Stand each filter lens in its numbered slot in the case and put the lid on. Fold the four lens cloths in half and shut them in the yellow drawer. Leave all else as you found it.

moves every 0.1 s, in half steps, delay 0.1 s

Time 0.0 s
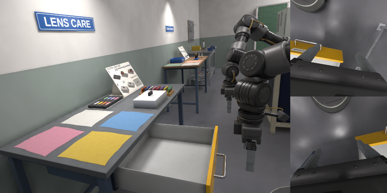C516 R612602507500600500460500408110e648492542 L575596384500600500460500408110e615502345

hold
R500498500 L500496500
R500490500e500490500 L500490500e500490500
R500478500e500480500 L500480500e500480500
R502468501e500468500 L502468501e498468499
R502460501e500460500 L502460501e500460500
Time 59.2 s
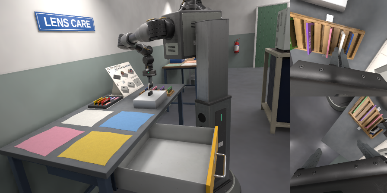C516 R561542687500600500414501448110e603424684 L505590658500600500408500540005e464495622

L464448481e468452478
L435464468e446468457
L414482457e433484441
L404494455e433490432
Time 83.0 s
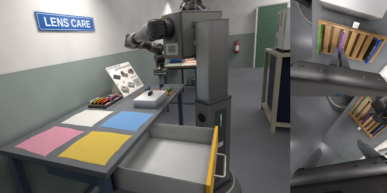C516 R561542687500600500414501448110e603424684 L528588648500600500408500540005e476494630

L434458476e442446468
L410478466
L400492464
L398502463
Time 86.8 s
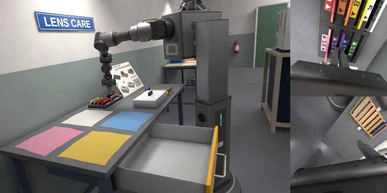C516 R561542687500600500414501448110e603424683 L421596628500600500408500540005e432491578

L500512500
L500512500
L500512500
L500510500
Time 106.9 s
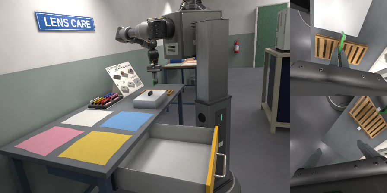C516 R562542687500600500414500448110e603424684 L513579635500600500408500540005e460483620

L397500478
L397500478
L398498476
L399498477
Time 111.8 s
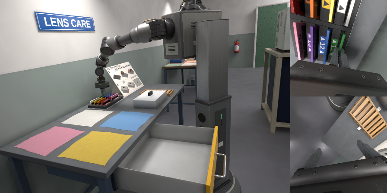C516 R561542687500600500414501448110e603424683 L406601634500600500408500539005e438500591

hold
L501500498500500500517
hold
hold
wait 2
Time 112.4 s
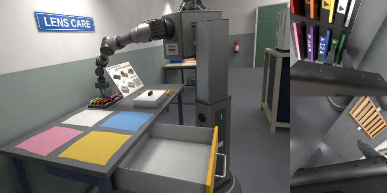C516 R561542687500600500414501448110e603424683 L406601634500600500408500539022e438500591

hold
R500496500 L500496500
R500484500e500484500 L500484500e501486503
R500468500e500468500 L500466500e503468503
R501452498e500452500 L500450500e501452503
R503444499e503446497 L503442499e498446499
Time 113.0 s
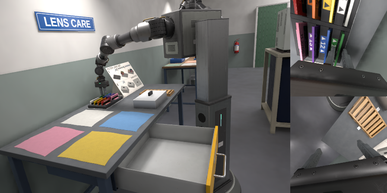C516 R561539687500600500414501448110e603421683 L406598634500600500408500539022e438497591

R503440499e504444495 L501440498500500500500e498444499
R500446500e503450499 L500446500e500448500
R500456500e499456502 L500456500e501454503
R499470502e494466504 L502470501e504466506
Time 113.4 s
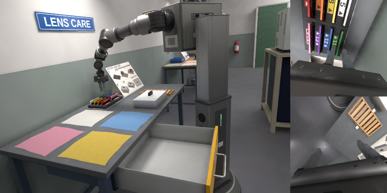C516 R562528687500600500414501448110e604411683 L406587634500600500408500539022e438486591

hold
R500498500 L500498500
hold
hold
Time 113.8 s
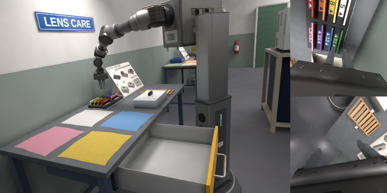C516 R562524687501600500414501448110e603406684 L406583634500600500408500540022e438482591

hold
L521498491500500500518
L546498482
L573498469
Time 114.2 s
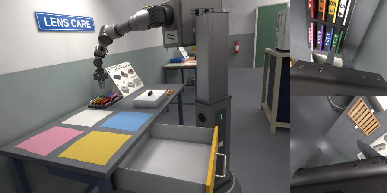C516 R561524687500600500414501448110e603406683 L407583634500600500408500539022e438481590

L588496462
L599496458
L601496459
L603498459e487492462
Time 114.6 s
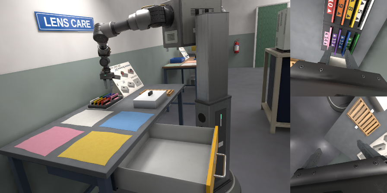C516 R561524687500600500414501448110e603406683 L423583627500600500408500539040e432478578

L600498460
L603498459
L601498459
L601498457
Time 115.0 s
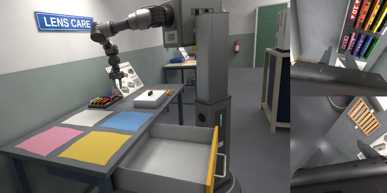C516 R561524687500600500414500448110e603406683 L442582619500600500408500539040e430477571

L599498458
L598498460e507510516
L601498459
L601498459
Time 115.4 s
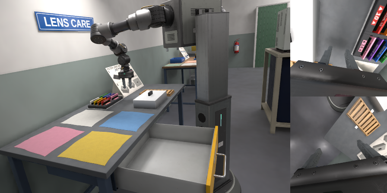C516 R561524687501600500414501448110e603406683 L462582611500600500408500539040e430479571

L601500459
L598502460
L598508460e533534567
L593510462
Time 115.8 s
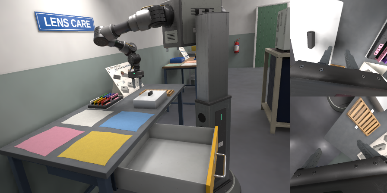C516 R561524687501600500414501448110e603406683 L482582602500600501408500539040e433484578

L583512466
L565510472
L547508480
L524506488
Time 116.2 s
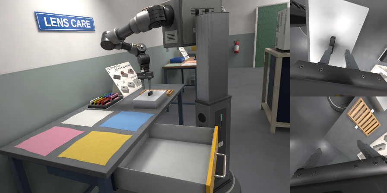C516 R562524687500600500414501448110e603406683 L498584596500600500408500539040e441492591

hold
L500500500
hold
hold
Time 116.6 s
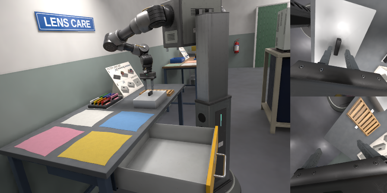C516 R561524687500600500414501448110e603406683 L501585594500600500408500539040e443494594

L503514499499500502500
L504528500
L505538498
L504536500
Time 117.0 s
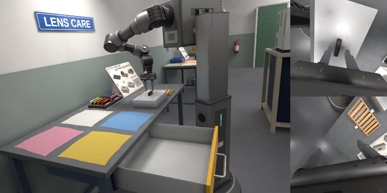C516 R561524687500600500414500448110e603406683 L502587594500600500408500540040e444496594

L503532499
L502524501
L502514501
hold
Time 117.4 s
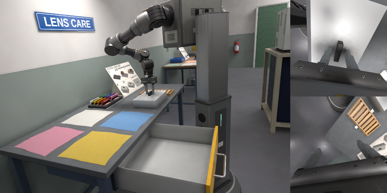C516 R561524687500600500414501448110e603406683 L502594594500600500408500540040e445501592

hold
hold
L501498498500500500460
hold
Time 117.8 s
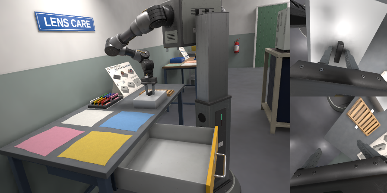C516 R561524687500600500414501448110e603406683 L502594594500600500408500539040e445502591

L500500500
hold
hold
hold
hold
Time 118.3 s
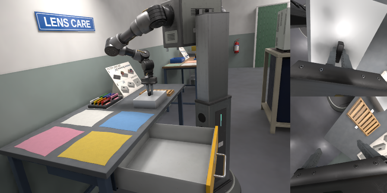C516 R561524687500600500414501448110e603406683 L502594594500600500408500539016e445502591

hold
L497492501
L497484501
L497472501
L493464501
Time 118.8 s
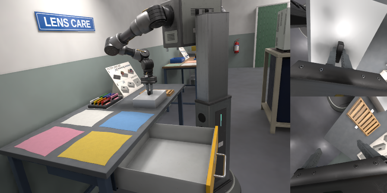C516 R561524687501600500414501448110e603406683 L502593594500600500408500539016e445501592

L478456500
L461452500
L442454498
L430456498e451434435
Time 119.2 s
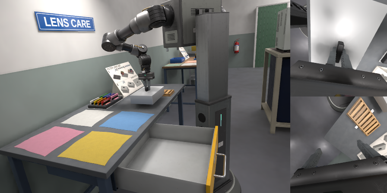C516 R562524687500600500414500448110e603406683 L497584595500600500408500540016e441493590

L422456496
L419456498
L418462501
L416470505
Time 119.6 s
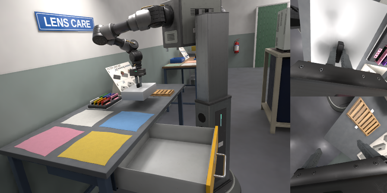C516 R561524687501600500414501448110e603406683 L481576594500600500408500540016e432481575

L415484509
L411492512
L410498514
L412498516
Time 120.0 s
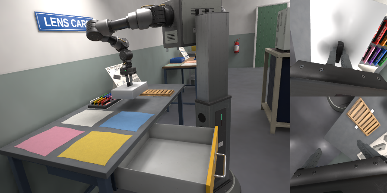C516 R561524687500600500414500448110e603406683 L464573596500600500408500540016e427475559

L414498521
L414496526e498482488
L415496528
L414496532
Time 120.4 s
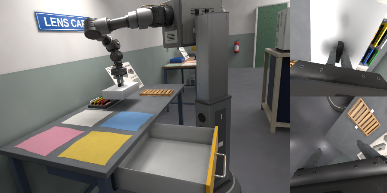C516 R561524687500600500414501448110e603406683 L447573600500600500408500540016e426472553

L415498535
L417498535
L417498535
L419498534
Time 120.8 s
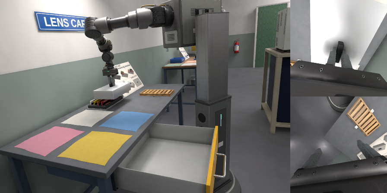C516 R561524687500600500414501448110e603406683 L430573607500600500408501540016e426471555

L427498531
L438498527
L454506518
L471516512
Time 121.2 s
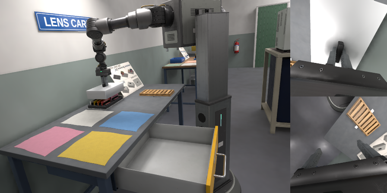C516 R561524687500600500414501448110e603406683 L416573613500600500408500540016e427471561

L487522506
L497518503
L501510498
hold
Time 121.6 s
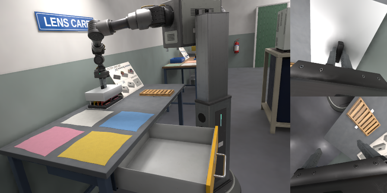C516 R561524687501600500414501448110e603406683 L413578614500600500408500540016e428474565

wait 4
L502496501
hold
hold
hold
Le500492506
L500502500
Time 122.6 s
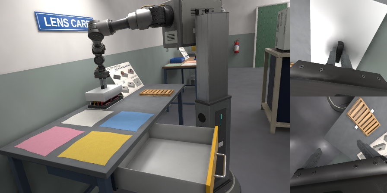C516 R561524687501600500414501448110e603406683 L413577614500600500408500539016e428474565

L500506500
L501510496
L501510498
L500510500
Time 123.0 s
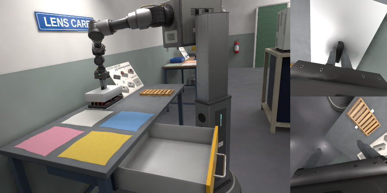C516 R561524687501600500414501448110e603406683 L413579614500600500408500539016e428474566

L500510500
L502510501
L503510499
L501508498
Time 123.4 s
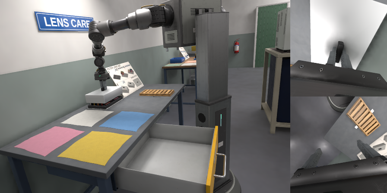C516 R561524687501600500414501448110e603406683 L413581614500600500408500539016e429476566

L501508498
L500510500
L500510500
L500510500
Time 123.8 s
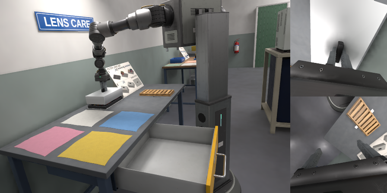C516 R561524687501600500414501448110e603406683 L413584614500600500408500539016e429477567

L501510498
L503510499
L501508498
L500510500
